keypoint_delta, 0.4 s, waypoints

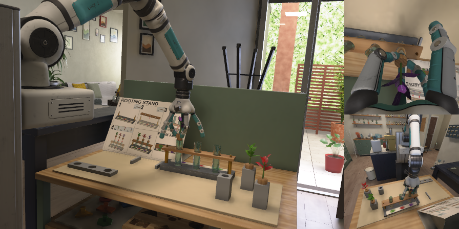R 47 254 1175, -1 100 0, -38 0 93, 25, tips 0 -22 146, 89 -29 145, 12 15 147, -12 17 147, -90 -29 145. Base. Camera 1282, 1 15 99, 100 -6 0

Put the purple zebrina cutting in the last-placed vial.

R500510500495500514506500487t500508497i500500500m494493495r505494497l500500500 B500500500
